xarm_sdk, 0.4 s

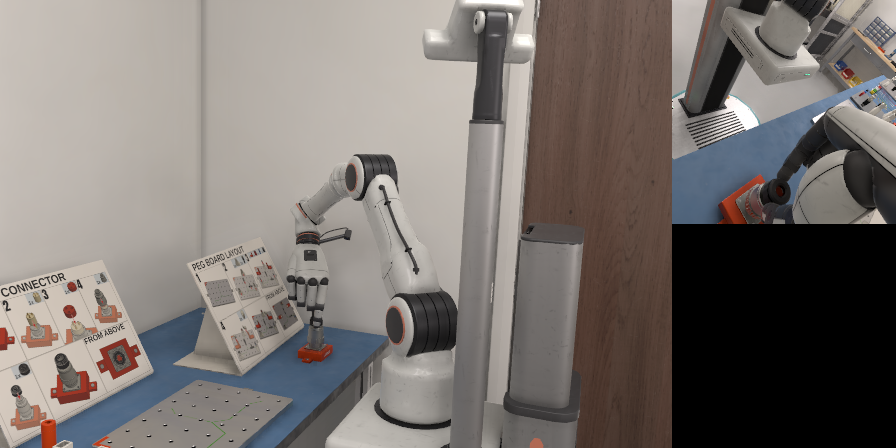R 427 -348 104, 0 -1 -100, -45 89 -1, 18, tips 23 39 177, 22 91 178, 9 64 89, -15 60 79, -31 60 72. Base. Camera -217 1196 614, 36 -92 -15, -93 -36 3
arm.set_servo_cartesian([426.6, -348.4, 104.3, -179.5, -0.1, -153.5])
arm.set_gripper_position(111)
arm.move_thumb(22.6, 38.7, 177.1)
arm.move_index(21.6, 91.1, 177.9)
arm.move_middle(8.8, 64.4, 89.0)
arm.move_ring(-14.6, 60.0, 79.5)
arm.move_little(-31.4, 59.9, 72.3)
base.move(0.0, 0.0, 0.0)

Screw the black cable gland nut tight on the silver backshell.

arm.set_servo_cartesian([425.4, -349.0, 103.1, -179.6, -0.4, -113.2])
arm.set_gripper_position(148)
arm.move_thumb(21.8, 34.6, 176.1)
arm.move_index(21.8, 96.3, 177.8)
arm.move_middle(8.7, 64.4, 89.0)
arm.move_ring(-14.9, 60.5, 79.0)
arm.move_little(-30.8, 59.8, 72.3)
